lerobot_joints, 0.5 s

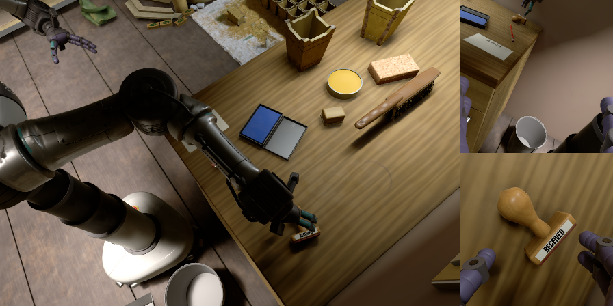R joints 88 22 -74 80 106 -62 -31, 252 -557 73, 21 -28 -94, 19 -93 32, 56, tips 0 -34 96, 8 33 97, -8 33 97. L joints 113 40 21 96 33 -67 -34, 301 105 155, -19 -96 -19, -94 12 33, 83, tips 0 50 96, 8 -49 97, -8 -49 97. Torso joints 396. Camera 105 -571 628, 32 33 -89, 57 -82 -10
{"right_j1.pos": 88.1, "right_j2.pos": 21.5, "right_j3.pos": -73.8, "right_j4.pos": 80.0, "right_j5.pos": 106.2, "right_j6.pos": -61.7, "right_j7.pos": -31.3, "right_grip.pos": 67, "right_thumb_x.pos": 0.0, "right_thumb_y.pos": -33.6, "right_thumb_z.pos": 95.9, "right_index_x.pos": 7.6, "right_index_y.pos": 33.3, "right_index_z.pos": 97.0, "right_middle_x.pos": -7.6, "right_middle_y.pos": 33.3, "right_middle_z.pos": 97.0, "left_j1.pos": 112.8, "left_j2.pos": 39.9, "left_j3.pos": 21.1, "left_j4.pos": 96.3, "left_j5.pos": 33.2, "left_j6.pos": -67.2, "left_j7.pos": -33.5, "left_grip.pos": 100, "left_thumb_x.pos": 0.0, "left_thumb_y.pos": 50.0, "left_thumb_z.pos": 96.0, "left_index_x.pos": 7.6, "left_index_y.pos": -49.4, "left_index_z.pos": 96.7, "left_middle_x.pos": -7.6, "left_middle_y.pos": -49.4, "left_middle_z.pos": 96.7, "t1.pos": 395.8}

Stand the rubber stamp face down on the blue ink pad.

{"right_j1.pos": 82.2, "right_j2.pos": 18.0, "right_j3.pos": -80.4, "right_j4.pos": 70.5, "right_j5.pos": 94.5, "right_j6.pos": -63.6, "right_j7.pos": -27.6, "right_grip.pos": 68, "right_thumb_x.pos": 0.0, "right_thumb_y.pos": -33.7, "right_thumb_z.pos": 95.8, "right_index_x.pos": 7.6, "right_index_y.pos": 33.6, "right_index_z.pos": 97.0, "right_middle_x.pos": -7.6, "right_middle_y.pos": 33.6, "right_middle_z.pos": 97.0, "left_j1.pos": 112.4, "left_j2.pos": 39.8, "left_j3.pos": 21.2, "left_j4.pos": 96.1, "left_j5.pos": 33.2, "left_j6.pos": -67.2, "left_j7.pos": -33.7, "left_grip.pos": 100, "left_thumb_x.pos": 0.0, "left_thumb_y.pos": 50.0, "left_thumb_z.pos": 96.0, "left_index_x.pos": 7.6, "left_index_y.pos": -49.4, "left_index_z.pos": 96.7, "left_middle_x.pos": -7.6, "left_middle_y.pos": -49.4, "left_middle_z.pos": 96.7, "t1.pos": 397.3}
